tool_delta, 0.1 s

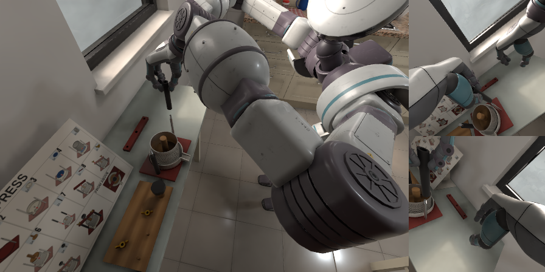R -144 480 750, 0 100 0, -97 0 -25, 42, tips 21 27 153, 29 89 154, 5 89 155. L -124 401 561, -3 100 3, 94 3 -35, 10, tips 21 -41 153, 30 -72 154, 6 -71 154. Base. Camera 715, 2 77 64, 100 -2 0

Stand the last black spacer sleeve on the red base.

R501500500t500501500i500500500m500500500 L501501518500501502490t501490497i500507498m500503499 B500500500
